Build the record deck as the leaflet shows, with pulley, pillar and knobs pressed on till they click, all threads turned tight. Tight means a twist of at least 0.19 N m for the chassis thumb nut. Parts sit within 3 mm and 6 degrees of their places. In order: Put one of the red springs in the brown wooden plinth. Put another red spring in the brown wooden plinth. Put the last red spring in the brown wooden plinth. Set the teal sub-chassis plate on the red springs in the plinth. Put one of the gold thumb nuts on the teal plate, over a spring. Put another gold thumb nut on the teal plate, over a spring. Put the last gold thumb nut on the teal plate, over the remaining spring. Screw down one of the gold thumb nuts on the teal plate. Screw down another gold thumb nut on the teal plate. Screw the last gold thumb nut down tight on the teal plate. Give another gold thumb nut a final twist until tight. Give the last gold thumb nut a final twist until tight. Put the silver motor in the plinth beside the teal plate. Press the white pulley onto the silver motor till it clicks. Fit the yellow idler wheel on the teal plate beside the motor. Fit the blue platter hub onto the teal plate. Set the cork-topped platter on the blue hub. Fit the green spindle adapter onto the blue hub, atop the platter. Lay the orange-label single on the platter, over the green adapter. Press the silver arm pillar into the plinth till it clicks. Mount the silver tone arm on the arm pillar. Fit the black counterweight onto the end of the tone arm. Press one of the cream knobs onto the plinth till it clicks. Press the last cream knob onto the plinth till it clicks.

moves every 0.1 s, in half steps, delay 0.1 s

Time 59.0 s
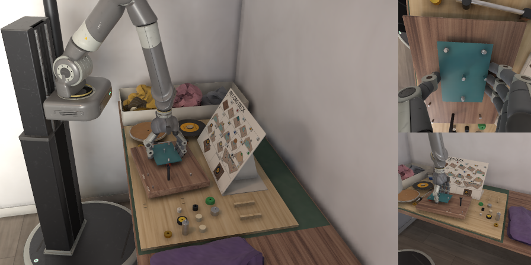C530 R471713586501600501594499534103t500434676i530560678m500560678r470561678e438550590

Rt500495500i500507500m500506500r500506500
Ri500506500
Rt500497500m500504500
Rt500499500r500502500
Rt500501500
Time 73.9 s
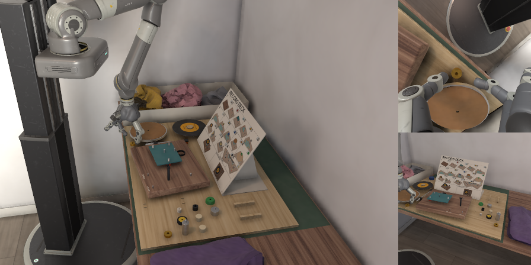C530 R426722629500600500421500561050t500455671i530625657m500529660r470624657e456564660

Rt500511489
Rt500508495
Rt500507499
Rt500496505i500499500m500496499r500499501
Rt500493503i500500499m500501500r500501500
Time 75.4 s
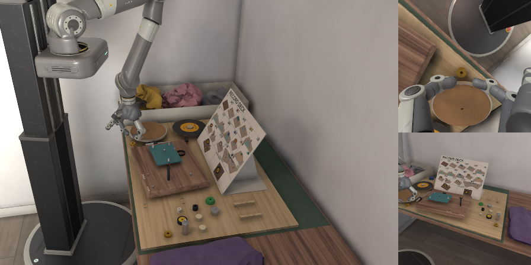C530 R428719626500600500421500561031t500472658i530625657m500526660r470625656e458561657

R502512498
R500506500
hold
R500500500
hold
hold
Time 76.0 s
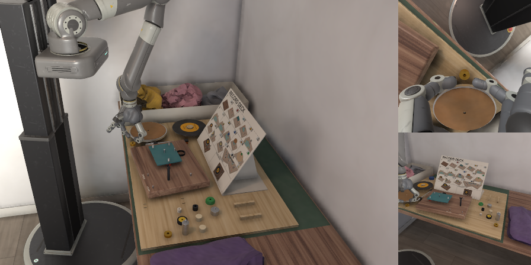C530 R429722625500600500421500561031t500472658i530625657m500526660r470625656e459564656

R500512500
R500526500
R500530500
R500528500
R502522500
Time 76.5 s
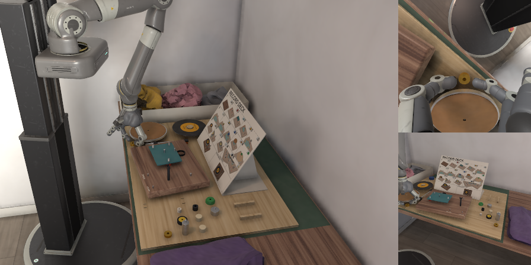C530 R429727625500600500421500561031t500472658i530625657m500526660r470625656e460568657

R500512500
R500506500
hold
hold
Rt500504500m500495500
hold
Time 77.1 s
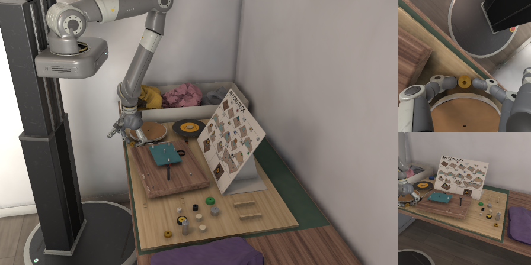C530 R429730625500600500421500561031t500472658i530625657m500526660r470625656e460572657

hold
Rt500503500m500495500
Rt500503500m500495500
Rt500499499m500499499r500499501
Rt500501498i500496503m500497498r500496504
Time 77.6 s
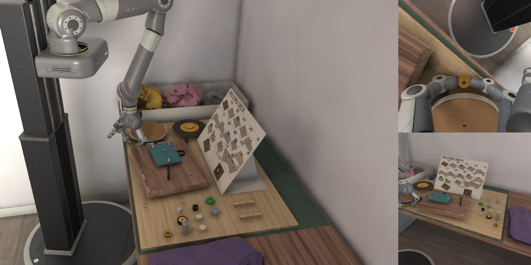C530 R429729625500600500421500561022t500475658i530625657m500521660r470625656e460572657

Rt500502498i500493506m500495497r500493506
Ri500493506r500493506
Rt500504499i500492506m500494498r500492506
R500498500i500492506r500492506
Ri500492506r500492506
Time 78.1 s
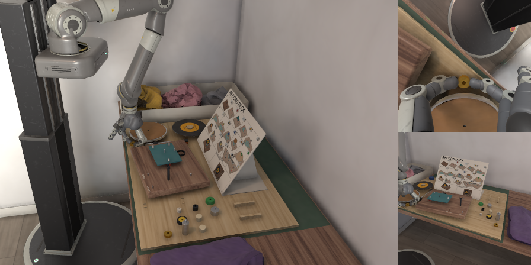C530 R429730625500600500421500561021t500475657i530614665m500520659r470615665e460572657

Rt500504499i500492505m500494498r500492505
Ri500492505r500492505
Ri500492505r500492505
Ri500492505r500492505
hold
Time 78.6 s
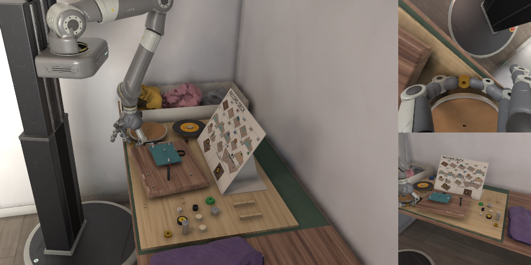C530 R429730625500600500421500561021t500476658i530604672m500520659r470604672e460572657

hold
R500490500
R502472500
R511448502500502500500
R526426507500506500500
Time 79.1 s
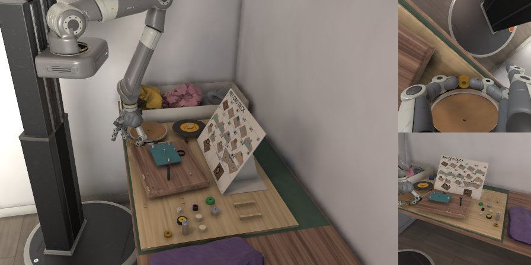C530 R430723626500600500421500562021t500476658i530599675m500520660r470600675e459565656

R552418511500510500500
R575418516500516500500
R590426509500520502500
R595436496500524502500
R584448473500528500500
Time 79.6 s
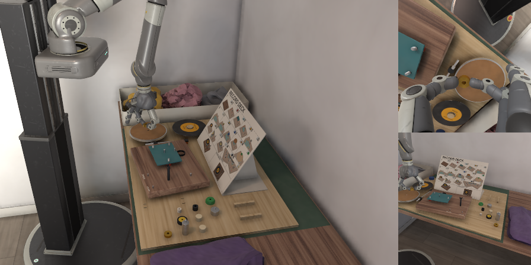C530 R448704628500600500430500572021t500476658i530599675m500520660r470600675e457539643

R563462451500530500500
R536480429500530500500
R513498409500528500500
R494516405500524500500
R484530418500520500500e531534434
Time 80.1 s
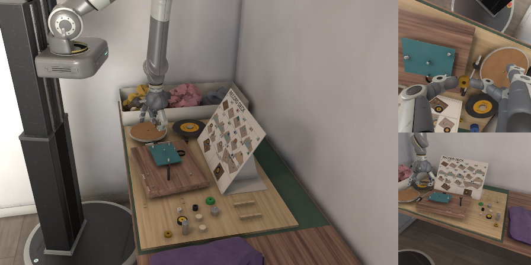C530 R459699608500600500454500589020t500476658i530599675m500520660r470600675e462531613

R482540438500514500500e531544454
R487542460498508498500e527548476
R493536477e521542493
R496526491500502500500e515528501
R498514498e509516502
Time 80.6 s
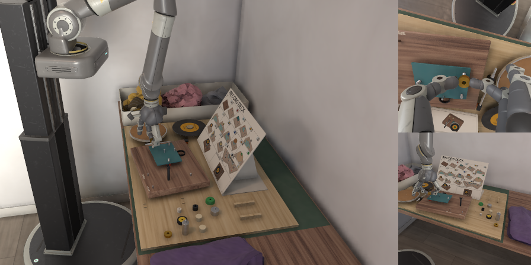C530 R456708598500600500461500592020t500476658i530599675m500520660r470600675e469542606

R500506500e503506503
Re500502502
R500500500
hold
hold
hold
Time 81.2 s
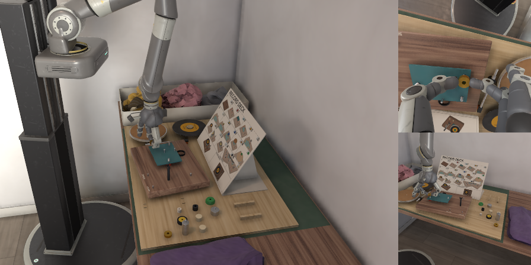C530 R456709598500600500461500592020t500476658i530599675m500520660r470600675e469543606

hold
R500502500
R500506500498500498500
R500510500496500499500
R500512502
R500512502
R500510500
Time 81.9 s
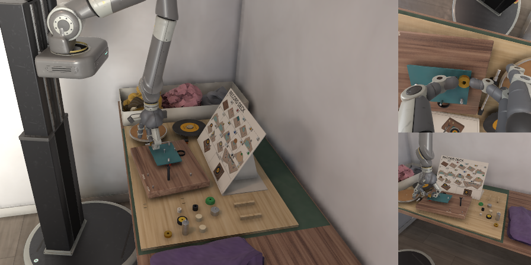C530 R456712598500600498461502592020t500476658i530599675m500520660r470600675e470546610

R500510500
R500508500
hold
hold
R500502500500540500500
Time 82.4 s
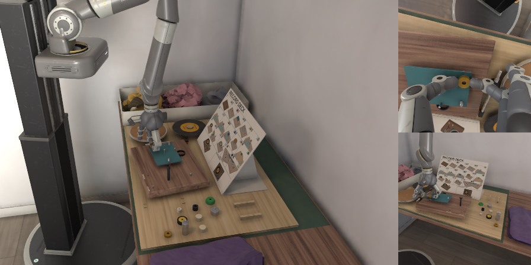C530 R456713598500600498461502592020t500476657i530599675m500520659r470600675e471547610

R500500500500580500500
R500500500500596500500
R502500500500598500500
R502500500502596500500
R502502498502588500500
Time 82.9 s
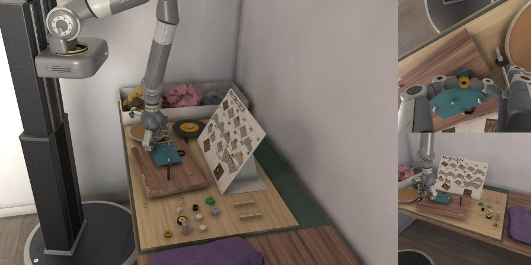C530 R456713598499600498536502593020t500476658i530599675m500520659r470600675e471546602

R500500498500554500500
R500500500500518500500
hold
hold
Rt500503499m500495498
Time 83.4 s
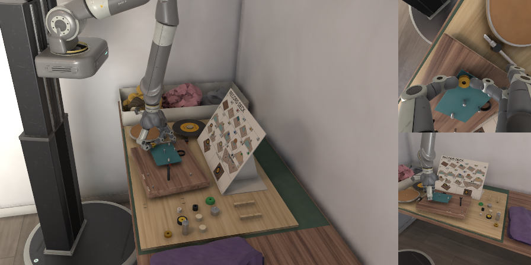C530 R456713598499600499565502576020t500476658i530599675m500520660r470600675e471546596

Rt500501500m500498500
Rt500499500m500501500
Rt500498500m500502500
Rt500496500m500503500
Rt500496500m500504500
hold
Rt500499500i500511493m500503500r500511493
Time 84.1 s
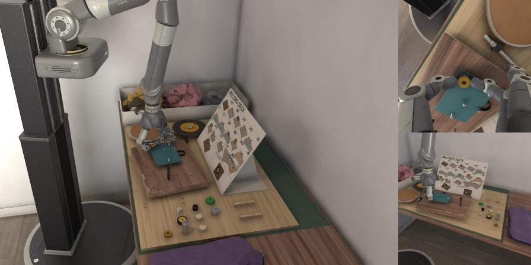C530 R457713598499600499564502577027t500473658i530599675m500523660r470600675e471546596

Ri500518488r500514491
Ri500519487r500515490
Ri500515489r500514490
Ri500509493r500512491
R500496500i500506495r500508493
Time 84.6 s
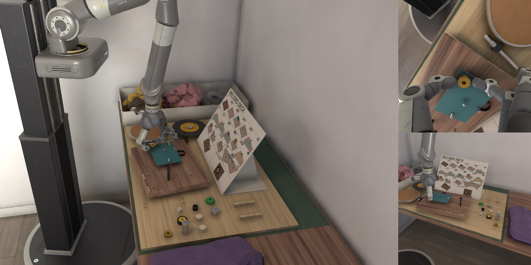C530 R457713598499600499564502577031t500471658i530620661m500526660r470618663e471546596

R500480502r500504496
R503466505r500503497
R513468524500502500500r500503497
R527478547500504500500
R543488577500506500500
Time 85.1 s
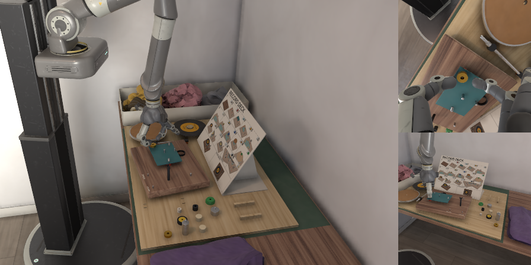C530 R458707601499600499565501576031t500471658i530624657m500526660r470620661e468539602

R557496600500508500500r500503497
R561500611500508502500
R564500617500508500500r500503497
R564500617500508500500r500503497
R566502616500508500500r500503497
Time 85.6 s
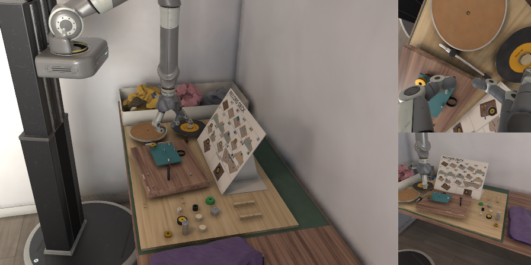C530 R475706630498600499571502571031t500471658i530624657m500526660r470618663e462540632

R572504613500508498500r500503497e464528608
R578508606500508498500
R591516591499508496500
R607524569497510495500
R617532548496510493500r500506495
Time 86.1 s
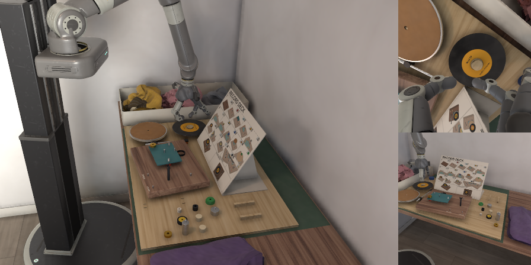C530 R497709658499600498576502565031t500471658i530624657m500526660r470615665e456553656

R620538533496510493500
R613538522494510493500
R608536515494510491500r500505496
R599532511496510491500r500505496
R587528505496512493500r500505496
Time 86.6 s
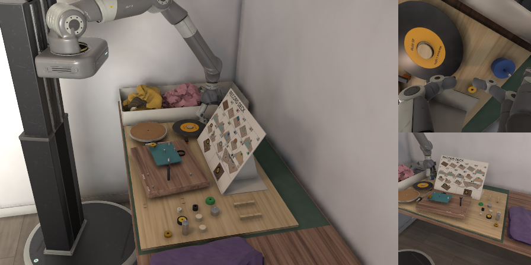C530 R528719666504600492582502556031t500471658i530624657m500526660r470619662e459580660

R578524499497514495500r500504496
R561518489497522495500r500503497
R540508479497530495500
R511496467497536495500
R485486460499536496500e496468517
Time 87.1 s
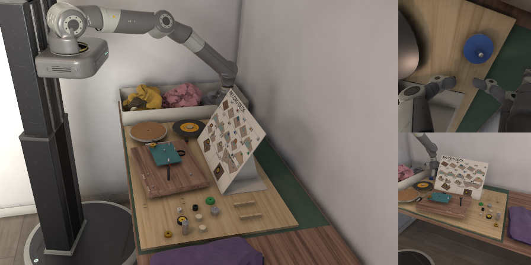C530 R543723664504599486593501538031t500471658i530624657m500526660r470624657e462597654

R475482460500532498500
R472488467500528500500
R481500478500518500500
R489508488500510500500
R495508495
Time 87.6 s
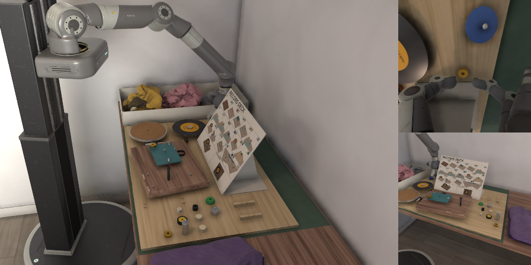C530 R538721656502599486599500513031t500471658i530624657m500526660r470625657e460589657

hold
hold
hold
hold
R500514498
R499526496
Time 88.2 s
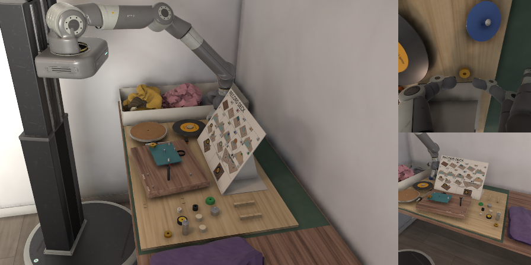C530 R537722656502599485599500512031t500471658i530624657m500526660r470625657e461591657

R499532496
R500528500
R498522500
R500512500
hold
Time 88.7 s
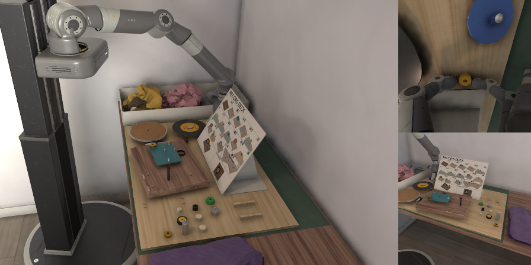C530 R537729655502599485599500512031t500471658i530624657m500526660r470625657e461597655

hold
Rt500504500m500496500
Rt500505500
Rm500496500
Rt500504500m500496500
Rt500499500m500499500
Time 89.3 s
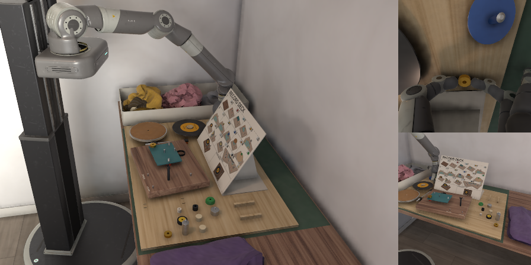C530 R537729655502599485599500512024t500475658i530624657m500523660r470625657e461597655

Rt500500499i500497503m500496498r500496503
Rt500502498i500493506m500494497r500493506
Rr500493506
Rt500504499i500492506m500494498r500492506
Ri500492506r500492506
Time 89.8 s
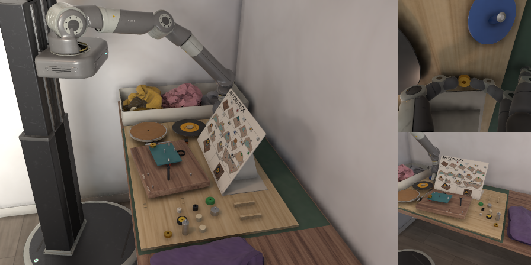C530 R537730655502599485599500512022t500475657i530618663m500521659r470618662e461597655

Ri500492506r500492506
Ri500492505r500492505
Ri500492505m500494498r500492505
Ri500493504r500492505
Rt500504498i500492505r500492505
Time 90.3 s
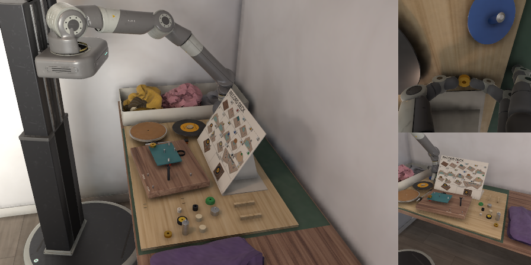C530 R537729655502599485599500512022t500476657i530608670m500521659r470607670e461597655

Rm500494498r500492504
R500498500
R498484500
R499468504498498502500t500504499i500497502r500497501
R505462521498492500500t500504499m500496499
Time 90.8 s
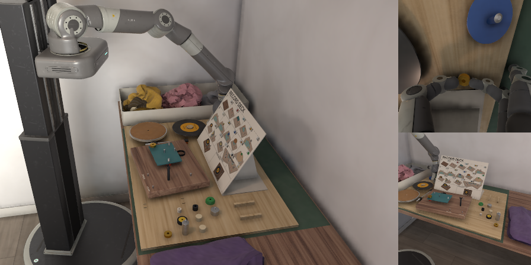C530 R537727656502599486599500513018t500477657i530601674m500518659r470597675e461593656

R511464543500484500500t500504499m500496499
R514470563500476500500t500505498i500501499
R511474571500468500500m500495499
R501474559500462500500
R488470539500460500500i500498501
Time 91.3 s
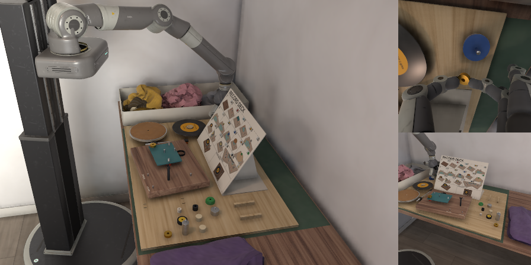C530 R540719670505599486594500534017t500478658i530602673m500518659r470595676e458591660

R467468509500458500500
R451468480500456500500e484410522
R440468458500458502500
R432470443500460502500
R428470432500460500500
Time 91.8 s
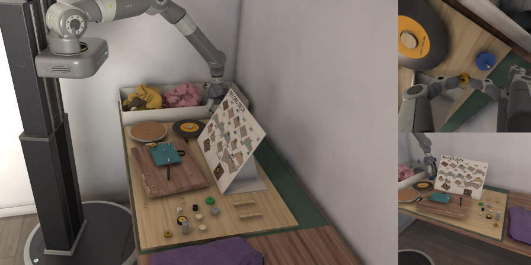C530 R528710667511599490573499568017t500477658i530600674m500518659r470595676e455566662

R423468427498456500500
R418466424498456502500
R418468424498456502500
R419468421498456502500
R419468421498456502500
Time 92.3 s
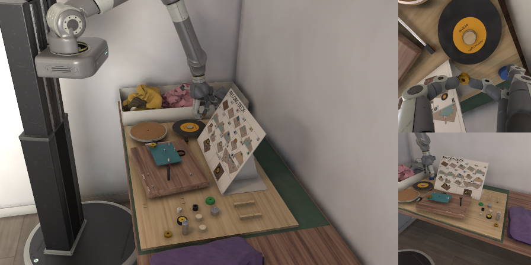C530 R509702649515599494542499591017t500477658i530600674m500518659r470595676e456544650

R420468423498456502500
R421470421500458502500
R422476417500460502500
R425482408500464502500
R434496406500472502500
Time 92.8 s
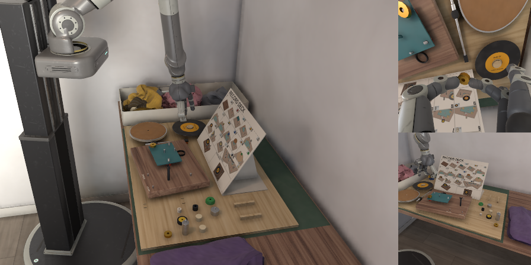C530 R485693625515599501497499600017t500477658i530600674m500518659r470595676e458527621

R447512407498482502500
R460530421498490502500
R475544440
R486552462
R494550483
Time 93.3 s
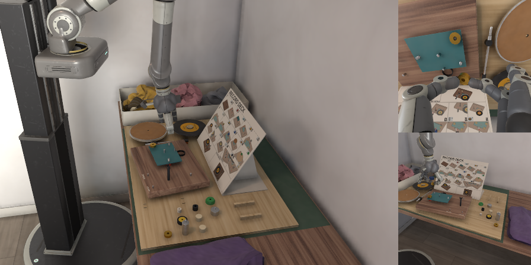C530 R474698606514599503485499599017t500477658i530600674m500518659r470595676e463531607

R499542496e522544497
R500532502
R500520500
R500508500
R500502500
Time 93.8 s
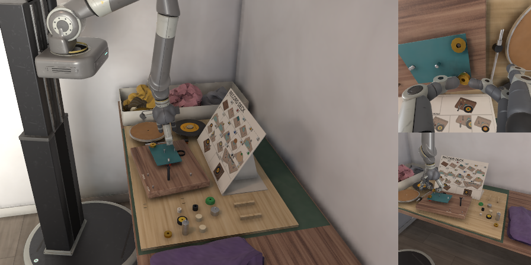C530 R473709604514599502485500599017t500477658i530600674m500518659r470595676e469542606

hold
hold
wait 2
R500500500500498500500
hold
hold
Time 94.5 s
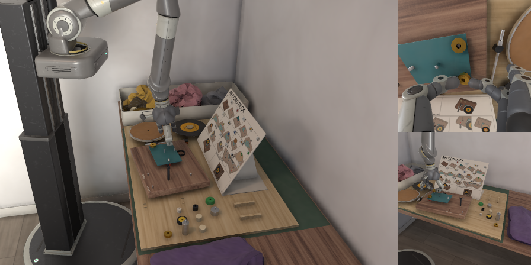C530 R473709604514599502484500599017t500477658i530600674m500518659r470595676e469542606

R498500500494502499500
R500500502485502497500
R501500506479502496500
R504500507475504497500
R503500505475504497500
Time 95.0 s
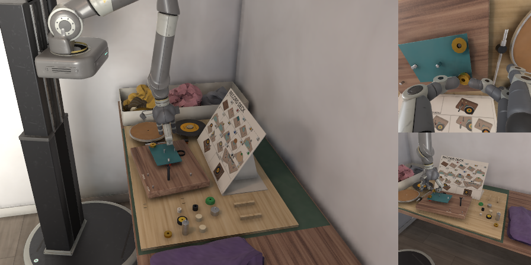C530 R474709604516598491486511598017t500477658i530600674m500518659r470595676e466544627

R503500503477504499500
R502502502484502500500
R502502502491500498500
R502502498496500499500
hold
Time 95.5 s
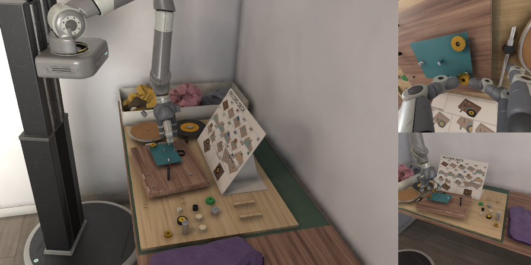C530 R474710604516596477488525596017t500477658i530600674m500518659r470595676e460548645

hold
hold
R500504500
R500510500
R498512500
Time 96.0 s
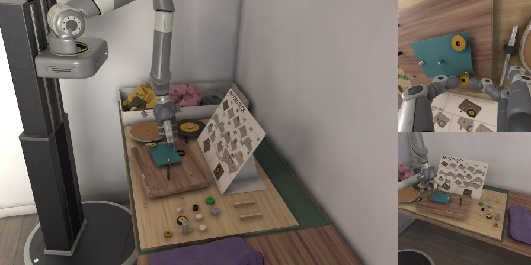C530 R474711604516596476488526596017t500477658i530600674m500518659r470595676e460549646

R498512500
R500510500
R500498500
Rt500505497i500499500m500496500
hold
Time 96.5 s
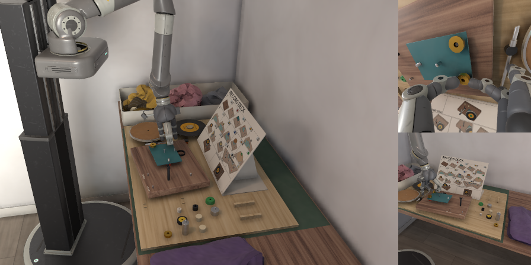C530 R474712604516596476488526596017t500477658i530600674m500518659r470595676e461550646

Ri500498500
R500500500i500497501m500494498
Ri500496502
Rt500504498i500498501m500495498
Rt500502499i500500499m500498499
Rt500499500i500502499m500501500
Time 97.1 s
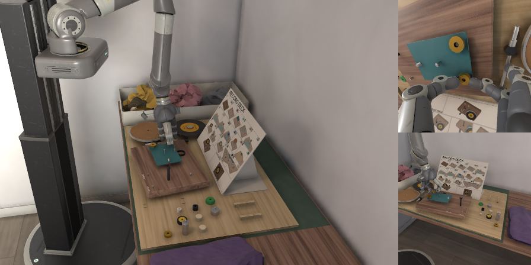C530 R474712604516596476488526596017t500478657i530595676m500519661r470595676e461550646

Rt500498500m500502500
Rt500496500m500503500
Rt500495500m500504500
Rt500495500i500511494m500506500r500512494
Ri500518489r500520489
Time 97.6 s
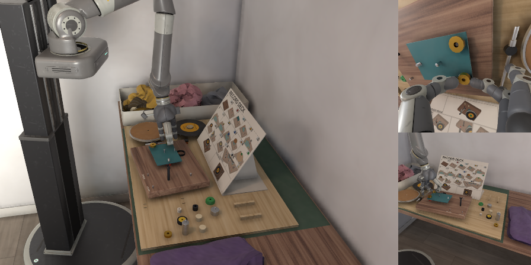C530 R474712604516596476488526596025t500474657i530598675m500522661r470595676e461550646

Ri500519488r500520488
Ri500515489r500516489
Ri500511492r500511491
Ri500507494r500508493
R500498500i500504497
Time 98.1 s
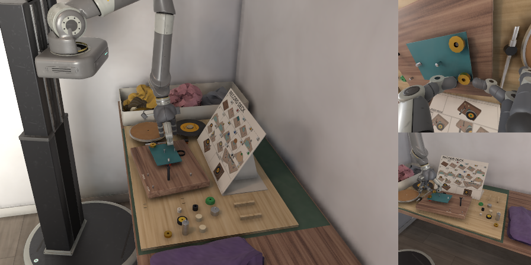C530 R474712604516596476488526596032t500471657i530622659m500526661r470621660e461550646

R500484498500502500500
R499468494500506500500i500504497
R496458480502524500500i500502498
R492458465502544502500
R491462451502560502500i500501499r500501500
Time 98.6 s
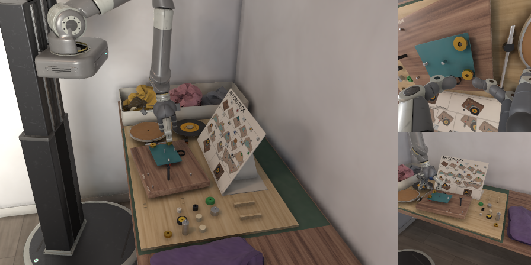C530 R474706602515596476496525597032t500471657i530624658m500526661r470624657e459544644

R489464441504572501500
R488468437504578501500i500503497
R488472435504580501500
R490474435504580501500
R492476434504578501500
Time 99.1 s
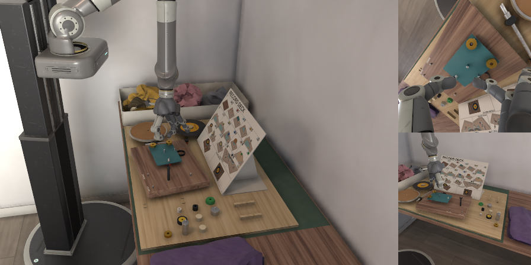C530 R470696585495597476564521574032t500471657i530623659m500526661r470625657e461533624

R494480434504578499500
R493482432503580497500e508494441
R493482432503580497500e506498445
R496482433503580497500e505500446
R494484434503580495500e505504448
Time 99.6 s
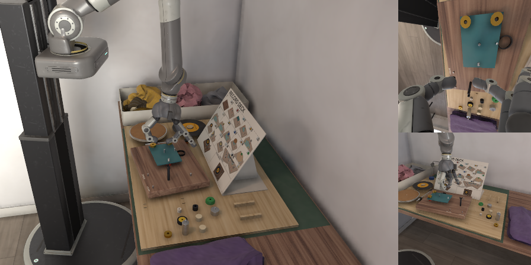C530 R468691569484598487597518516032t500471657i530622659m500526661r470625657e463532610

R496486433501580496500e505506450
R498490433501580496500e508510451
R498492433501580496500
R500492433499580496500
R500492433499580496500
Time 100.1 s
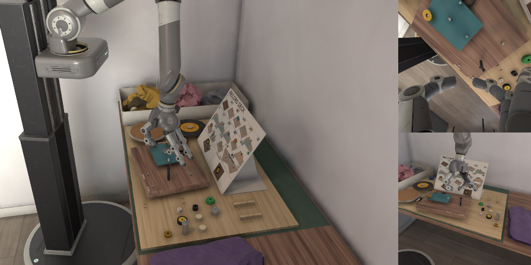C530 R467687549484599504576514437032t500471657i530622659m500526661r470625657e465535594

R500494434497580495500
R502496434497580495500
R504498436497580497500
R506498435495580497500e511532477
R506502435495580497500e513534483
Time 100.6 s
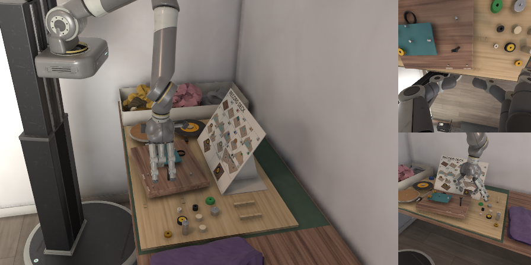C530 R468686531493599510510511401032t500471657i530622659m500526661r470625657e467541585

R507504437495580497500
R509506437496580499500
R511510436494580499500
R513514438494580501500
R513516440494580501500
